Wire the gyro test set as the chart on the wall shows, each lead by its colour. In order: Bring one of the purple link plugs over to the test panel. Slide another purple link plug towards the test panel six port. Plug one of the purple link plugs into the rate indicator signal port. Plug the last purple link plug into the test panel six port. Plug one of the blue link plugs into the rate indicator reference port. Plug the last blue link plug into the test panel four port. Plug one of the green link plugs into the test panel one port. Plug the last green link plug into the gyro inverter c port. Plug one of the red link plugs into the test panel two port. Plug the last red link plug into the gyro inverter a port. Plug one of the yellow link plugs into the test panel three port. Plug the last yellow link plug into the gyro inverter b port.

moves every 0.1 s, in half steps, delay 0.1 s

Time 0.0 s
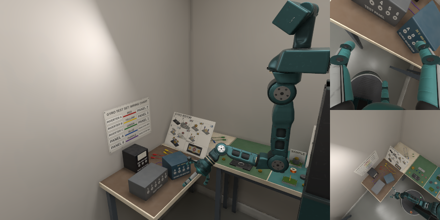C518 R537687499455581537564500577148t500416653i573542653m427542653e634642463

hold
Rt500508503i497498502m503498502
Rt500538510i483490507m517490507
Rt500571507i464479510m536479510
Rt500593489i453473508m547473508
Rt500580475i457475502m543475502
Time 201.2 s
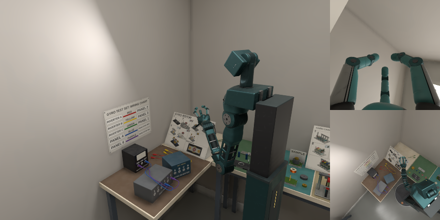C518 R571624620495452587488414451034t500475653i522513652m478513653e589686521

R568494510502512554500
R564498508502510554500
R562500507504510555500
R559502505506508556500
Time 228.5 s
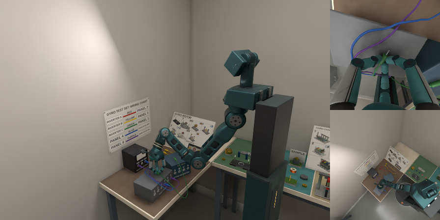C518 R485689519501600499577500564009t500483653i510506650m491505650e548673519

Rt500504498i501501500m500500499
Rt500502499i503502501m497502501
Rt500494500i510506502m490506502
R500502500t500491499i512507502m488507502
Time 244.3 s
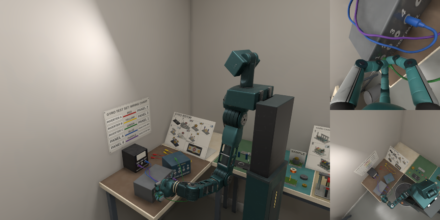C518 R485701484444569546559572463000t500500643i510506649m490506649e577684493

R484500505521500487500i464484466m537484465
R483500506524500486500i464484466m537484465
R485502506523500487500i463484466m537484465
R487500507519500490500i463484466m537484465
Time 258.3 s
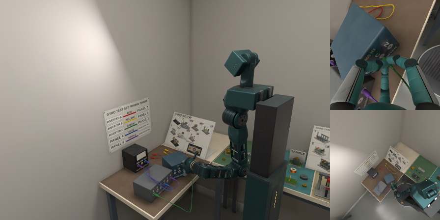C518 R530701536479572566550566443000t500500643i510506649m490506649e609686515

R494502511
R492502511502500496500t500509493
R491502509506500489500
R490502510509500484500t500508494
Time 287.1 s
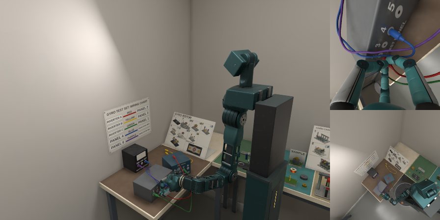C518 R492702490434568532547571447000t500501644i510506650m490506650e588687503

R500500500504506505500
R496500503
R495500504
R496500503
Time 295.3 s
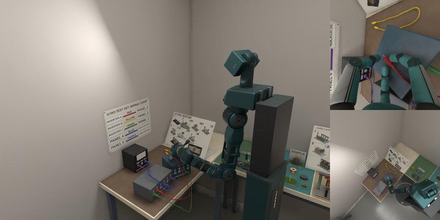C518 R512684554477568569521573435024t500480652i518510652m482510652e588687508

R500508500t500504498i496498498m504498498
R500508500t500510496i488493494m512493494
R501508498t500502500i498499501m502499501
Rt500507497i491495496m509495496
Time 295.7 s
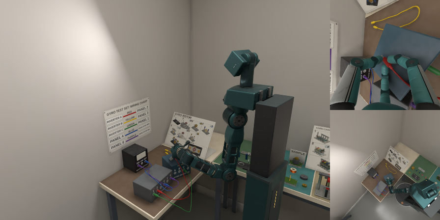C518 R512685554477568570521573435010t500488650i512507650m488507650e589687508

R500504500t500514492i479488486m521488486
Rt500520487i474485479m527485479
Rt500514491
Rt500514489i468482470m532481470
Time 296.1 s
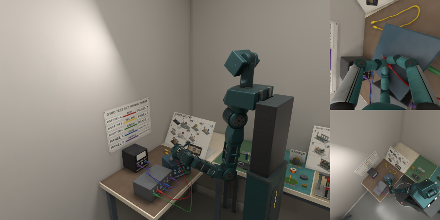C518 R512685554477568570521573435002t500497645i511506649m489506650e589687508

Rt500514490i468482471
Rt500513491
hold
Ri468482471
R500500500t500512492i468482471
R500492500i468482471m532482471
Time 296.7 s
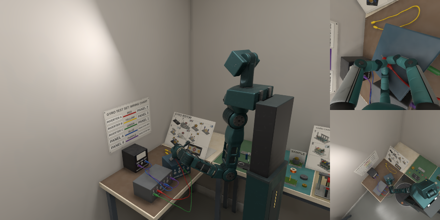C518 R512685554477568570521573435001t500498644i511506649m489506649e589687508

R500482500
R500474500i467482470m533482470
R500474500i467483470m533483470
R500474500t500510493i467483470m533483470
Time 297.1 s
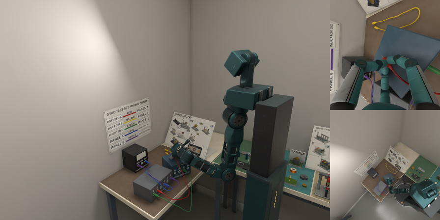C518 R512681554477568569521573435001t500499644i511506649m489506649e587687507

R500480500i467483470m533483470
Ri467483470m533483470
Ri467483470m533483470
Ri467483470m533483470
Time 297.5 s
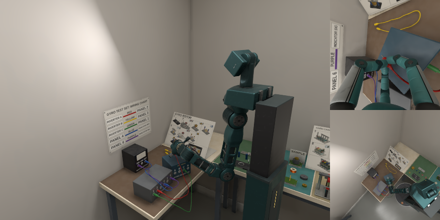C518 R512678554477568569521573435001t500499644i511506649m489506649e585687507

Ri467483470m534483469
R501500498i466483470m534483470
R506500485i466483470m534484470
R510500469500498504500t500510494i466484470m534484470
R513500455498496508500i466484470m534484470
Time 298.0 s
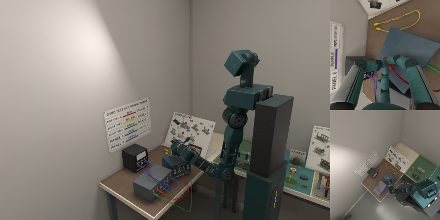C518 R513678552477568569521573435001t500498644i511506649m489506649e587687507

R518500446496494511500i466484469m534484469
R520502438496492516500i466484469m534484469
R522504430496488520500i466484469m534484469
R525508420493486526500t500509494i466484469m534484469
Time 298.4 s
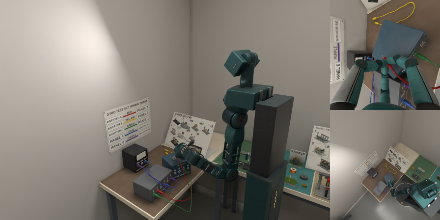C518 R517678540466567566517574435001t500499644i511506649m489506649e594687508

R525516420492486527500i465484469m534484469
R517540441493488526500i465484469m535484469
R506562464494490519500i465484469m535484469
R498570487495492513500i465484468m535485468
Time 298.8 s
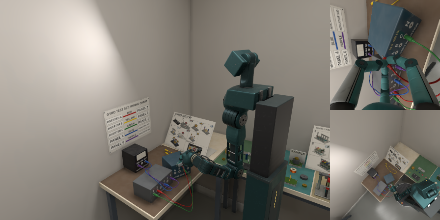C518 R520684525448561560509574433001t500499644i511506649m489506649e604686515

R492564502t500508494i465484468m535485468
R492556507i465484468m535485468
R493546505t500508495i465484468m535485468
R494536503i465484468m535485468
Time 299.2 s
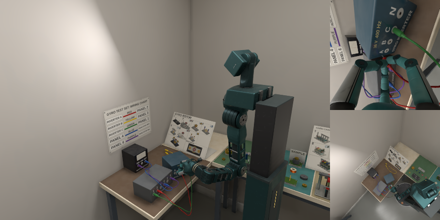C518 R519697525444559557508573432001t500498644i511506649m489506649e607686516

R494528503i465484468m535485468
R496516503i465484468m535485468
Ri464484468m535485468
Rt500507495i464484467m535485467
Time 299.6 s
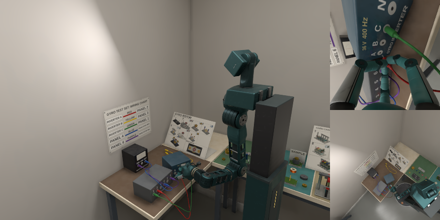C518 R518702526444560557508573432001t500498644i511506649m489506649e607686516

Ri464484467m536485467
Rt500507496i464484467m536485467
Ri464484467m536485467
R500500500499500502500i464484466m536485467
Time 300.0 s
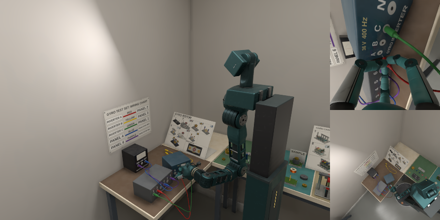C518 R518702526444560557508573432001t500498644i511506649m490506649e607686516

Rt500507496i464484467m536485467
Ri464484466m536485467
Rt500506496i464484466m536485467
Ri464484466m536485467
R499500502502500501500i464484466m536485466
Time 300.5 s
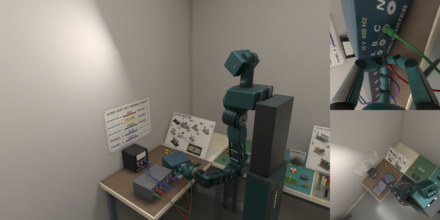C518 R518702526443560557508573432001t500498644i511506649m489506649e607686516

R498500504504500502500t500506497i464484466m536485467
R499500506505502503500i463484466m536485467
R498502508505502503500i463484466m536485467
R496500507i463484466m536485467
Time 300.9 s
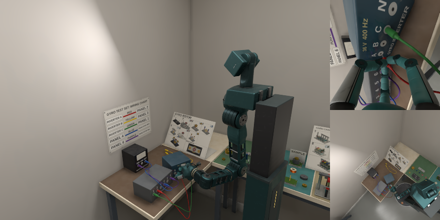C518 R517702527443556559506575434001t500498645i511506649m489506649e607686516

R497500505i463484465m536485466
R497500505i463484465m537485466
R496500507t500505497i463484465m537485466
R496500507i463484465m537485466
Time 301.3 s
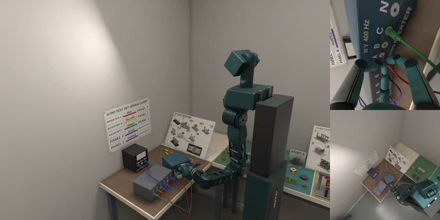C518 R517702528443556559506575434001t500498645i511506649m490506649e608686516

R496500507i463484465m537485466
R494502506i463485465m537485466
R495502504i463485465m537485466
Rt500504498i463485465m537485466
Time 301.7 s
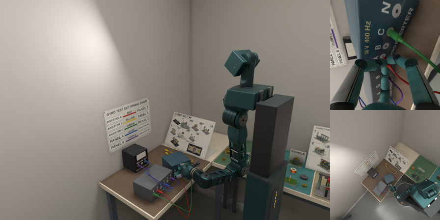C518 R516702529443556559506575434001t500498645i511506649m489506649e608686516

Ri463485465m537485465
Ri463485465m537486465
R496502507i463485465m537486465
R493502512i463485466m537486465
R492502514498500504500i464486467m537486465
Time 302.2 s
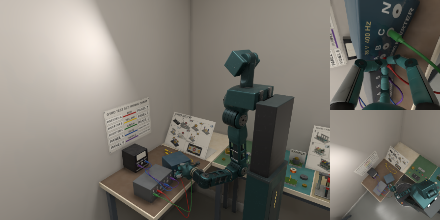C518 R516702530443556559506575434001t500498644i511506649m490506649e608686515

R495502513495500509500i463485467m537486466
R495504513492500514500t500503499i463485466m537486466
R494506515491500516500i463485466m537486465
R493506517489500519500i463486466m537486465
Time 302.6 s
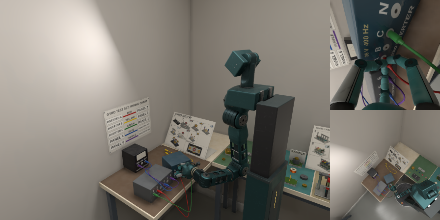C518 R516702530438554556500572431001t500498644i511506649m490506649e610685516

R493506517488500521500i464486467m537486465
R493506517488502521500t500513490i469482473m531482473
R492506518489502519500
R491506516493500512500
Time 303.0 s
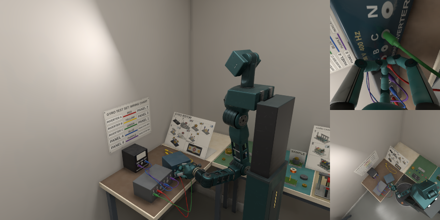C518 R516702531430549552490565425000t500500643i511506649m490506649e613685517

R492504514497500505500t500511492
Rt500510493m531482472
hold
hold
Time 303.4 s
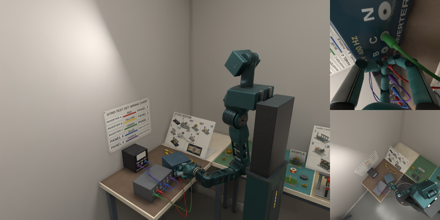C518 R515702531429548551489564424000t500500642i511506648m490506649e614684517

R498502504
R501500498t500508494i474485480m526485479
R502500496t500503498i489494494m511494494
Rt500499500i500500501m501500500
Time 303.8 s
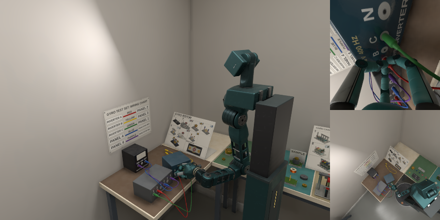C518 R516702531429548552488564424001t500501642i511507649m489506649e614684518

R505500496i501500500m499500500
R507498492t500499500i499499499m501499499
R510494490i499499499m501499499
R513490489t500498500i500500499m501500499
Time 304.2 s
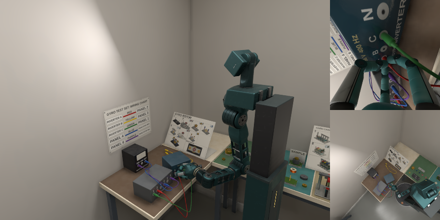C518 R517702530429548552488564424002t500500642i512507650m488507650e614684519

R518482485i501501499m500500499
R519476483t500490505i503502501m497502501
R513482489t500486507i504502502m496503502
R505492496t500486508i504502503m495503503
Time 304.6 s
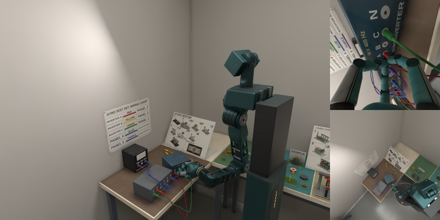C518 R521697527429548551488564424014t500488648i515509650m485509651e614684521

Rt500490505i503502502
Rt500494503
R500498500
R501478498
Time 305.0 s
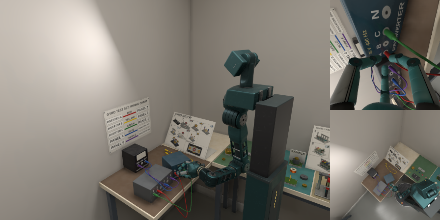C518 R521697527429548552488564424023t500480652i517510652m483510652e614684521

R503452499i500500501
R504428509501500507500
R503416524503498515500
R499418547508500518500
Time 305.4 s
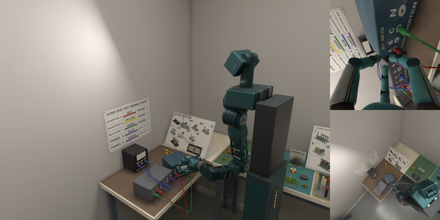C518 R521681530426543551485564425023t500480652i517510653m483510652e615684522

R495428568516502520500
R489446583525506513500
R481462592530510507500
R475476600533510502500
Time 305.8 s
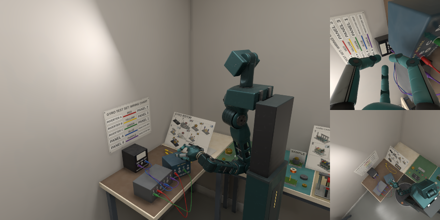C518 R519671546425528560477573436023t500480652i517510653m483510652e620683514

R474486602532506495500
R474494605530502487500
R479500605528498483500
R485508606522494480500
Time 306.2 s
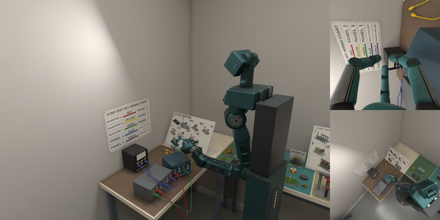C518 R514668568428520566482587454023t500480652i517510653m483510652e614685502

R490516606518492476500
R492522605513490473500
R496528607507488470500
R499536606501486469500
